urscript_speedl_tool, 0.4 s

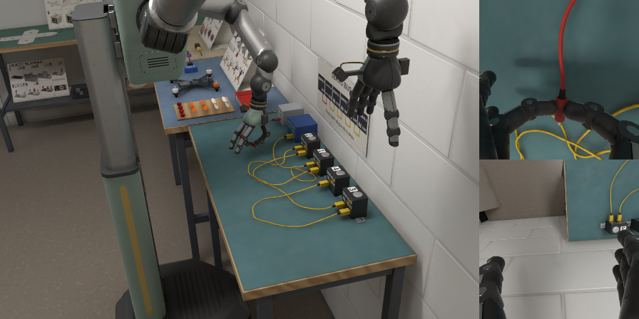R 258 455 914, 0 100 0, -23 0 97, 126, tips 0 -75 145, 23 74 147, 0 74 147, -23 74 147. L -2 847 1567, -17 98 -11, 83 20 51, 4, tips 0 13 128, 23 -78 145, 0 -8 131, -23 -81 144. Base. Camera 888, -3 50 87, 100 6 0

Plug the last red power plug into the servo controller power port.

speedl(in_tool([0.000, 0.000, 0.000, 0.00, 0.00, 0.00]), a=5) # right
rq_move(0) # right
set_thumb([0.000, 0.000, 0.000]) # right
set_index([0.000, 0.000, 0.000]) # right
set_middle([0.000, 0.000, 0.000]) # right
set_ring([0.000, 0.000, 0.000]) # right
speedl(in_tool([0.033, 0.068, -0.017, 0.15, -0.17, -0.68]), a=5) # left
rq_move(255) # left
set_thumb([0.000, 0.000, 0.000]) # left
set_index([0.000, 0.000, 0.000]) # left
set_middle([0.000, 0.000, 0.000]) # left
set_ring([0.000, 0.000, 0.000]) # left
set_base([0.000, 0.000, 0.000])
